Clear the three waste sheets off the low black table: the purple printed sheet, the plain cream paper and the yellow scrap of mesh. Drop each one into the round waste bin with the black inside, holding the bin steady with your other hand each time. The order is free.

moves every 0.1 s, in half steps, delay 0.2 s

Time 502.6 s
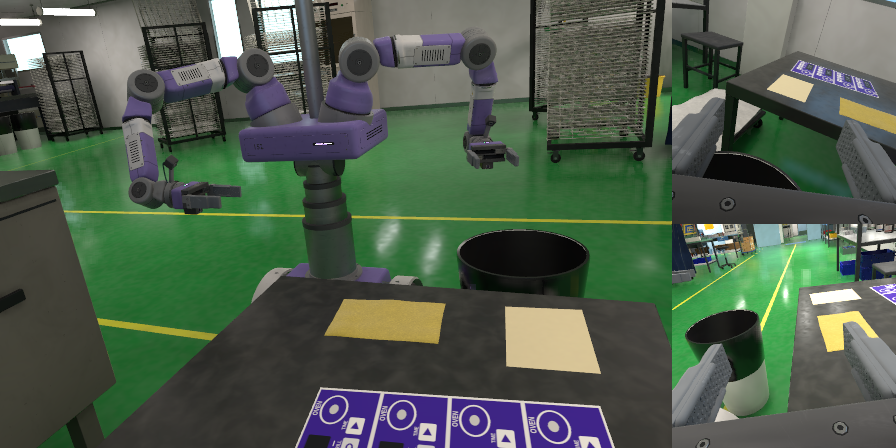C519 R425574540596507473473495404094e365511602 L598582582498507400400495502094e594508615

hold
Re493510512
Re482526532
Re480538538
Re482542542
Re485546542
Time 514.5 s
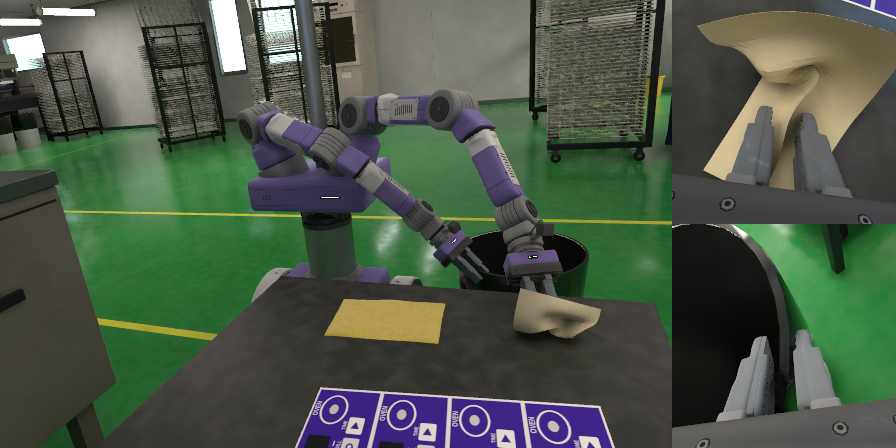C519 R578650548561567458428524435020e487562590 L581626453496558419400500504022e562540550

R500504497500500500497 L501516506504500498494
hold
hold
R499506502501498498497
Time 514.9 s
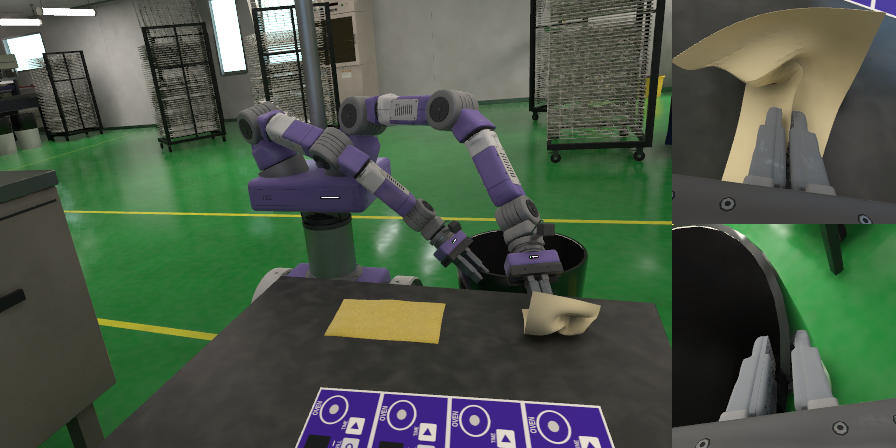C519 R577650548561567457428524435018e487562590 L581626453496559419400500505007e562540550

hold
hold
R499506502
R499506502502498501500
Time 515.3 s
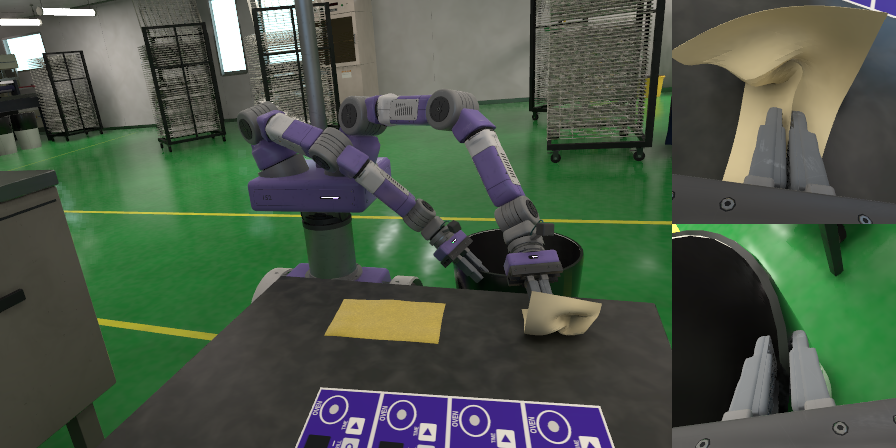C519 R577649547561566457428524435016e487562590 L581626453496558419400500505007e562540550

hold
hold
hold
hold
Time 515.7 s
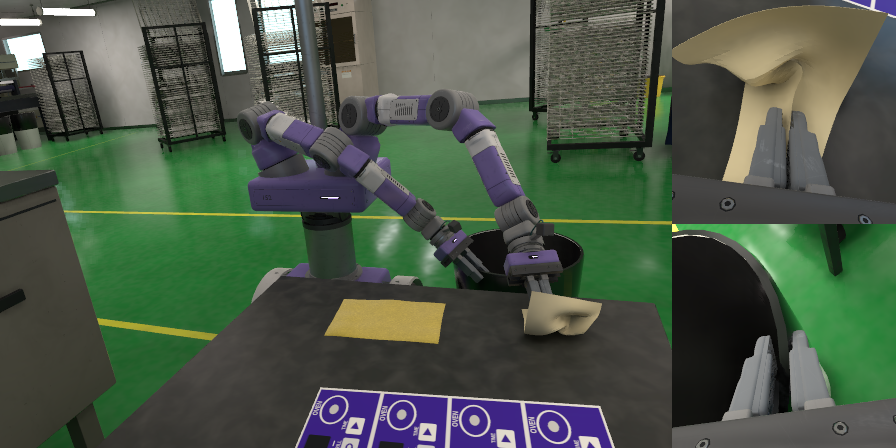C519 R578649547561567456428523435015e487562590 L581626453496558419400500505007e562540550

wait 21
L501498511504500501500
L502478520507500501500
L504448531506500499500
L504430544506498499500
L509432563506496499500
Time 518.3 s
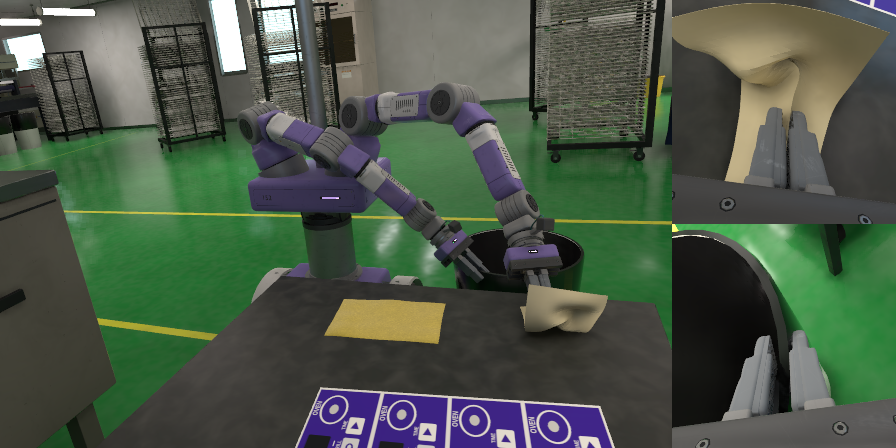C519 R578649547560567457428523435015e487562590 L581623456496561421400500505006e563536551

L515444581506496499500
L519464595504494501500
L522482601502492501500
L524498605502490501500
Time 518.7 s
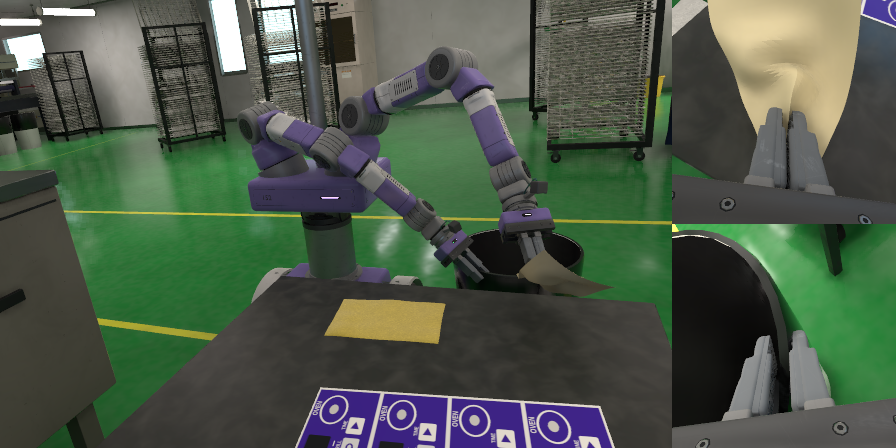C519 R578649547561567457428523435015e487562590 L584609471499563423400501502006e564517558

L524504605502492501500
L526508605500492500500
L526508605500490500500
L525508604500490500500
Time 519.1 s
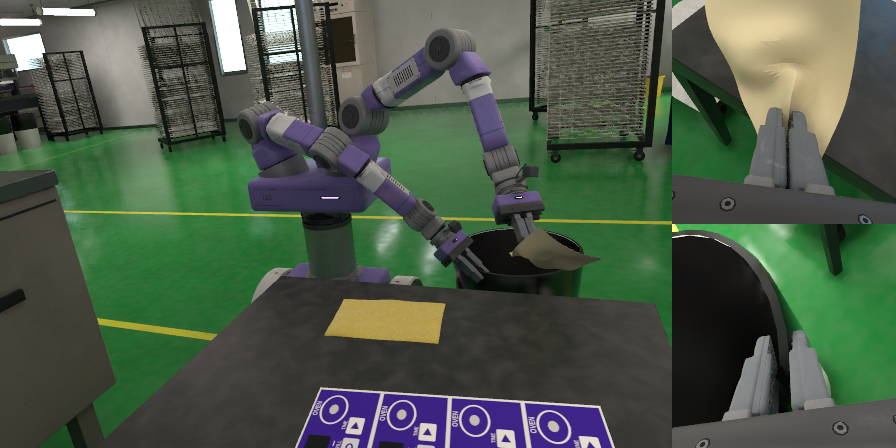C519 R578649547561567457428523435015e487562590 L589609493504564423400500495006e566506567

L523506603500492500500
L523508603502492501500
L525508604500490500500
L525508604500490500500
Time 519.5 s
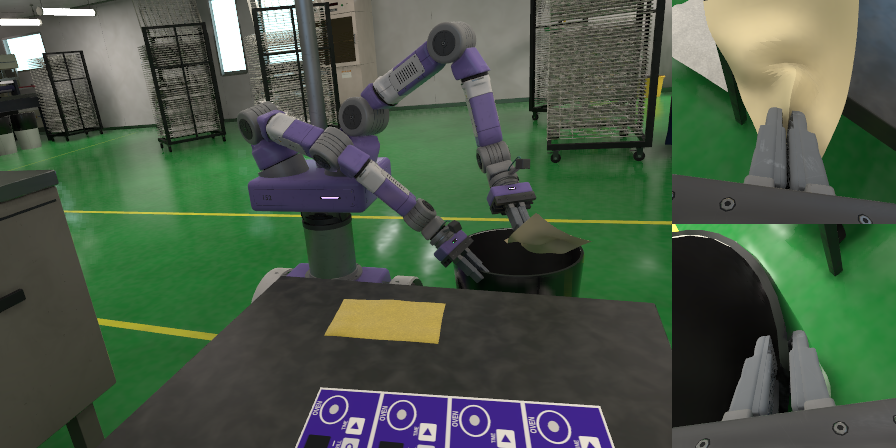C519 R578649547561567457428523435015e487562590 L594610516509564424401500488006e568502574

L525508604500492500500
L523508603500492500500
L523510603502490501500
L524510601502490501500
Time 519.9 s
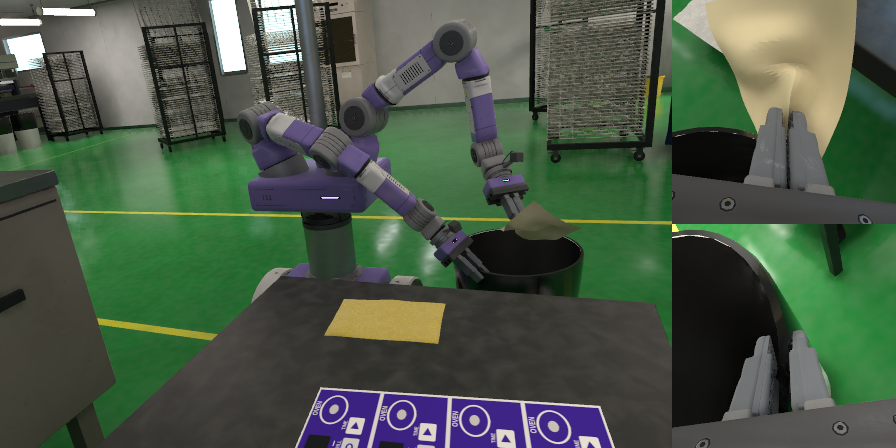C519 R578649547561567457428523435015e487562590 L599612539515564424402500481006e572501581

L524514601500492500500
L523524600501492498500
L522540594503492500500
L518564573506494502500
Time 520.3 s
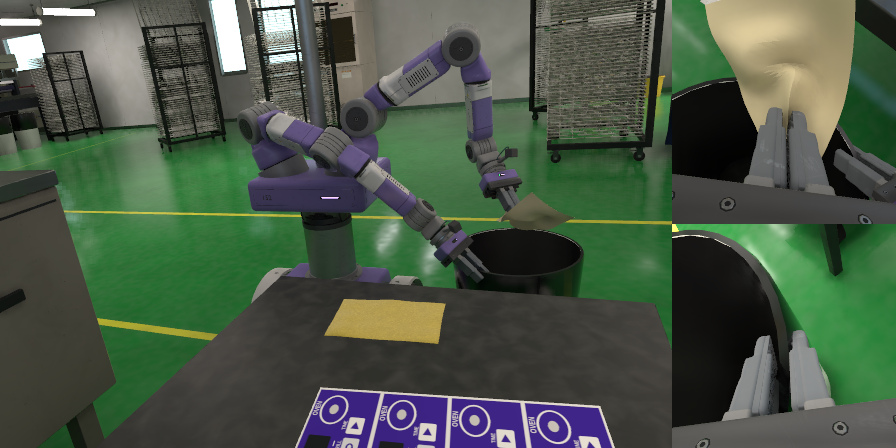C519 R578649547561567457428523435015e487562590 L605614561520564426403500474006e578504588

L511586550508496503500e538576517
L504594527508496503500
L503588512507498501500
L500570503507500501500
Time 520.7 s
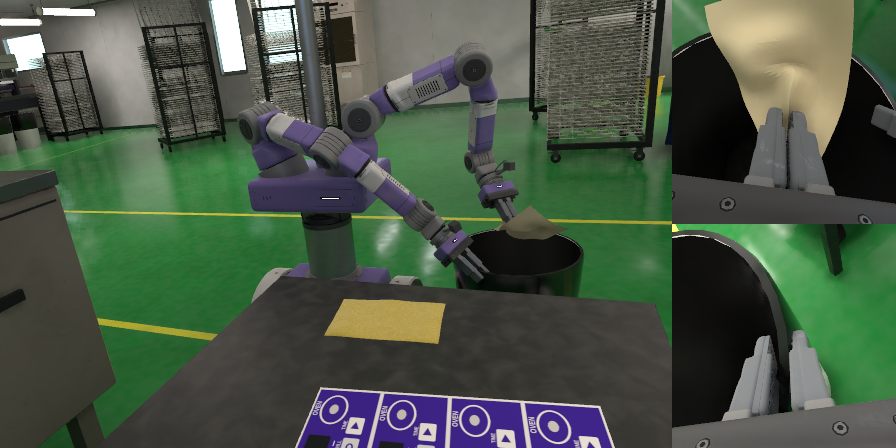C519 R578649547560567457428523435015e487562590 L608629576522568430405500470006e586517593

L499550502
L500526500
hold
L500500500
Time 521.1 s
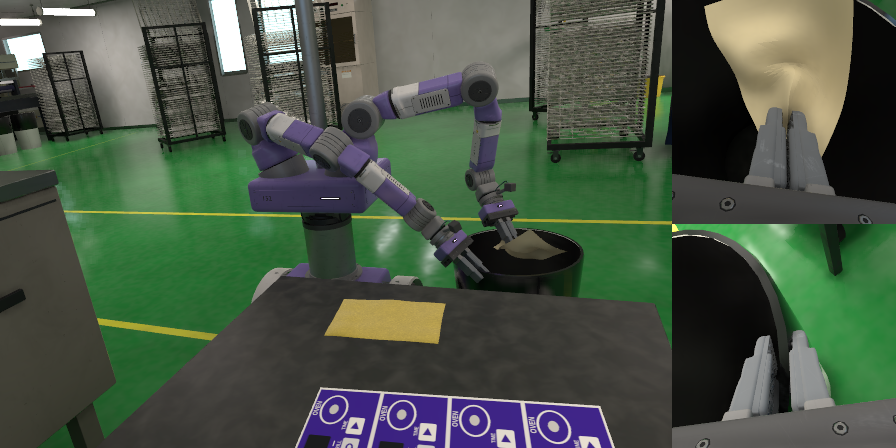C519 R578649547560567457428523435015e487562590 L608643577521570432405500470006e589530593

hold
hold
L500500500502500501540
L500498500502500501540
L501498498500500500540
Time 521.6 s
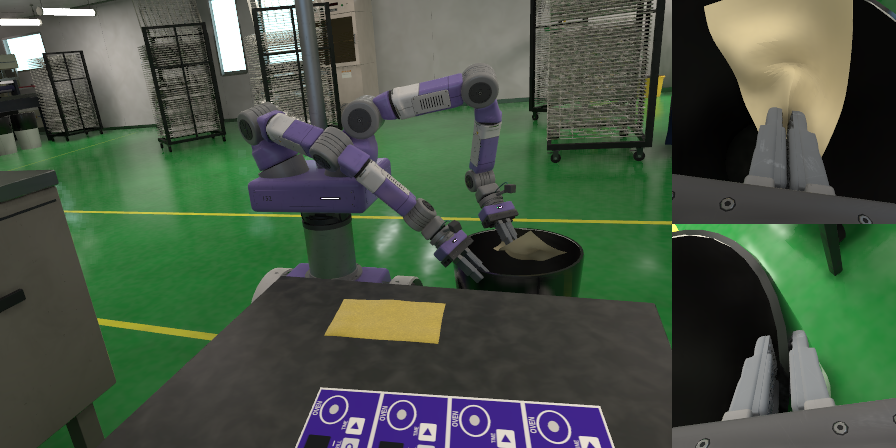C519 R578649547560567457428523435015e487562590 L608643577522570432405500470006e590531593

L500498500500500500540
L500498500500500500540
L500498500500500500540
L500498500500500500540
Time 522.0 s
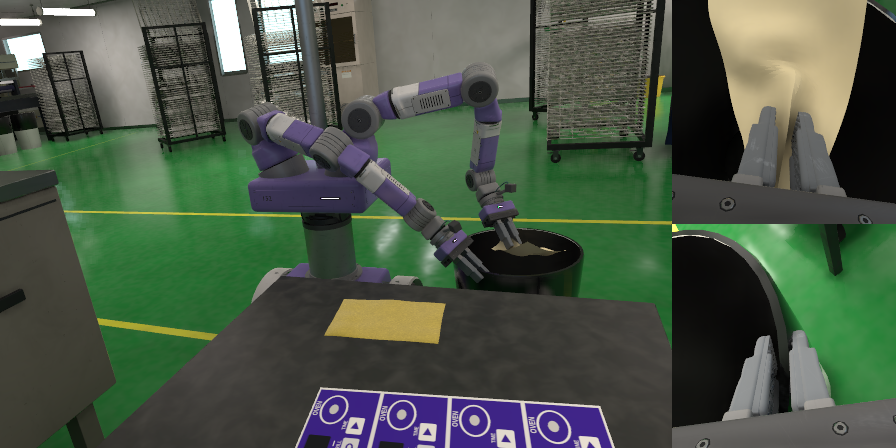C519 R578649547560567457428523435015e487562590 L608643577521571432405500470023e589531593

L500494500500500500540
L500480500498500499540
L498462499498500499530
L500438497497500500500
